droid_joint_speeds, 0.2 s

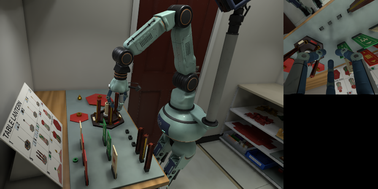R joints -10 13 112 -3 50 -17, 424 71 200, 1 -2 -100, 87 49 0, 29, tips 0 -23 146, 20 11 146, -20 11 147. Torso joints 310. Base. Camera 664 823 626, -40 -82 -40, -92 38 13

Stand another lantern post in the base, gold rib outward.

[-0.55, -0.09, 0.19, -0.04, -0.08, 0.55, 0.79, 0.000, 0.000, 0.000, 0.000, 0.000, 0.000, 0.000, 0.000, 0.000, 0.000, 0.000, 0.000, 0.00]
